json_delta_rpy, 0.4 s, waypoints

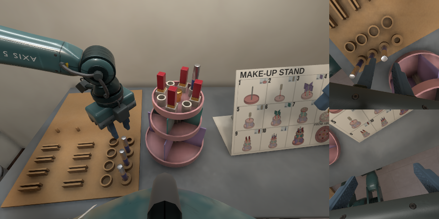R 302 -351 319, -1 -1 -100, -16 -99 1, 110. L 378 131 148, 0 0 -100, 77 -64 0, 32. Base. Camera 111 0 499, 71 0 -70, 0 -100 0

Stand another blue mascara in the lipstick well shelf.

{"right": {"position": {"x": 0.1, "y": -0.3, "z": -0.1}}, "left": {"position": {"x": 0.5, "y": -0.5, "z": -50.7}, "rotation": {"roll": -0.1, "pitch": -0.1, "yaw": 0.0}}, "base": {"forward": 0.1, "left": -0.1, "turn_left": 0.0}}
